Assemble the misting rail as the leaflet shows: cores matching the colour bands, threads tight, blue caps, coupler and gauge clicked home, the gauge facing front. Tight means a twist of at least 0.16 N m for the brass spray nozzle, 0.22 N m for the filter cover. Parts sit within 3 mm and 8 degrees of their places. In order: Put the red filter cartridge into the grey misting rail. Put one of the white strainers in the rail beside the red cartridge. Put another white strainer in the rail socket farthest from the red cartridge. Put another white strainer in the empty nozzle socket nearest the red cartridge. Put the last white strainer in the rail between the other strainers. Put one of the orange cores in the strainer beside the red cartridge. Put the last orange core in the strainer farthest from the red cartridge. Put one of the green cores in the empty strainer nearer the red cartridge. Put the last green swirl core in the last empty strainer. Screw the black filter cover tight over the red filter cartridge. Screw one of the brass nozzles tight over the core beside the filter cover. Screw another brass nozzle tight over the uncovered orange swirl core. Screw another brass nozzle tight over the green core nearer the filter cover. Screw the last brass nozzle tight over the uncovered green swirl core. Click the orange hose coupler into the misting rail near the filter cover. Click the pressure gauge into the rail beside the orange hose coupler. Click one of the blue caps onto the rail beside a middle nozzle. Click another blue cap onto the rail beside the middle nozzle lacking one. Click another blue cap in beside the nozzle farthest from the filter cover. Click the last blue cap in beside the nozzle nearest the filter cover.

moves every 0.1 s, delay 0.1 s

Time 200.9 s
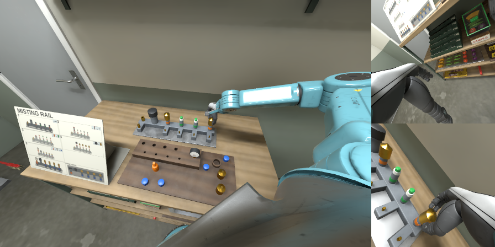C545 R533614374501600501477499597039t515520624i523574625m506574625e601541319 L399669205500600500550500413096t515512623i521394624m504394625e434572136 E470546

R501500502500465501500e506495495
R501500502500469500500
R500499502500470500500
R501500501500469500500
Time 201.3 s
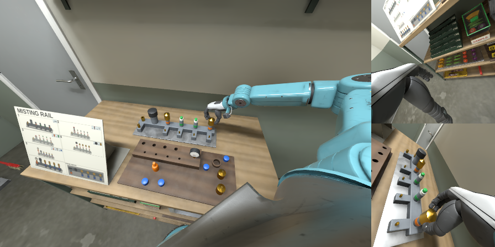C545 R534614374500600501430499571039t515520624i523574625m506574625e604539316 L399669205500600500550500413096t515512623i521394624m504394625e434572136 E470546

R501499501500469500500
R500499501500469500500
R499500500500466500500e488511510
R499500500500458500500
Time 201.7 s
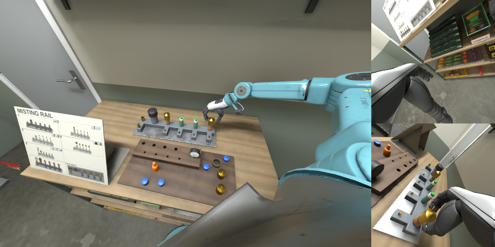C545 R534614374500600501408500540039t515520624i523574625m506574625e602540319 L399669205500600500550500413096t515512623i521394624m504394625e434572136 E470546

R500501499500450500500
R499499500500445500500
R499500500500444499500
R500500500500443499500
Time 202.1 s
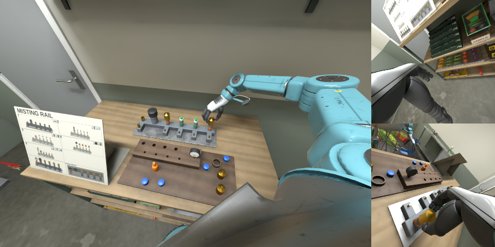C545 R534614374499600501405499467039t515520624i523574625m506574625e590545327 L399669205500600500550500413096t515512623i521394624m504394625e434572136 E470546

R500500501500443499500e438504523
R500500501500443498500
R500499501501443497500
R500500500501443497500e454497507
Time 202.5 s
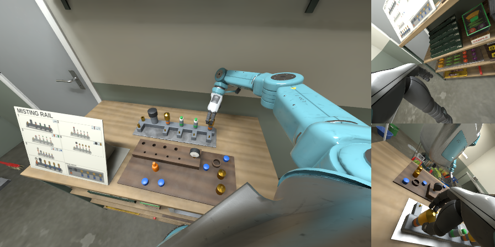C545 R534614374497600500459499409039t515520624i523574625m506574625e566548336 L399669205500600500550500413096t515512623i521394624m504394625e434572136 E470546

R501499501501448498500
R501498502501468498500
hold
hold
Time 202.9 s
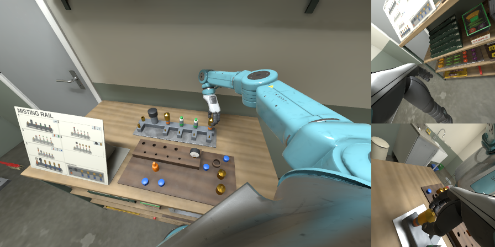C545 R534614374499600499523500403039t515520624i523574625m506574625e554547338 L399669205500600500550500413096t515512623i521394624m504394625e434572136 E470546

R501500501500500499500
hold
R500500500
Rt500504500i500497500m500497500
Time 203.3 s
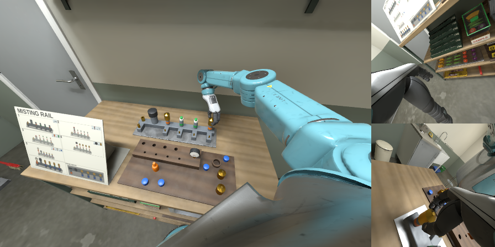C545 R534614374500600500527500404039t515520624i523574625m506574625e553547338 L399669205500600500550500413096t515512623i521394624m504394625e434572136 E470546

Rt500505500i500496500m500495500
Rt500505500i500496500
Rt500505500i500496500m500495500
R500500500500501500500t500499500i500496500m500495500
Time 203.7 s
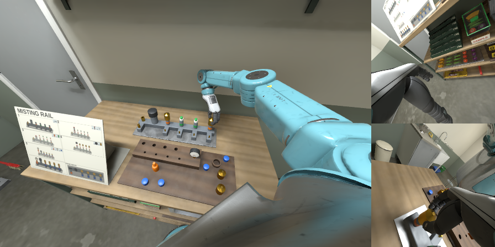C545 R534614374500600500527500404031t515524624i523570625m506569625e553547338 L399669205500600500550500413096t515512623i521394624m504394625e434572136 E470546

Ri500495500m500495500
R500500500500504500500t501505499i500498499m500498499
R500500500500512500500t502516497i500495499m500496498
R500501501500523500500t503525493i499492497m499492496
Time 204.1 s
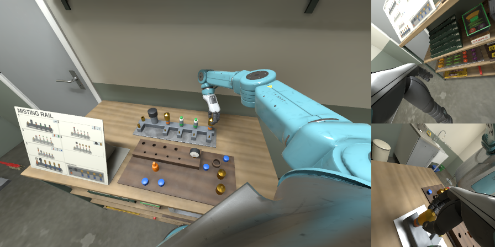C545 R534614374500600500525500403029t515523624i524567626m507567626e553547338 L399669205500600500550500413096t515512623i521394624m504394625e434572136 E470546

R501501500500539500500t503525492i499490497m499490496
R501500499501552500500i498488497m499489496e540498497
R501500499500558500500
R501500499500560501500t503523493
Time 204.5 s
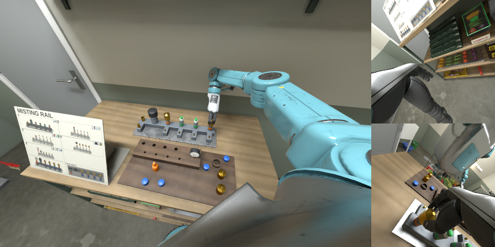C545 R534614374501600501463501407025t515527624i524568625m506567625e561548337 L399669205500600500550500413096t515512623i521394624m504394625e434572136 E470546

R500500499500560501500e564491478
R500500499500560501500
R500500500500560500500
R501500499500558500500
